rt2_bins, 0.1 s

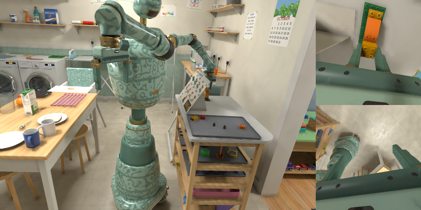R 336 -485 422, 0 0 -100, 0 -100 0, 110. L 180 710 111, -1 2 -100, 80 60 0, 30. Base. Camera 859 -909 610, -56 74 -37, 78 62 5

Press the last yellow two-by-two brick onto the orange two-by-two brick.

0 128 128 128 128 128 128 0 128 128 127 128 128 128 208 128 128 128
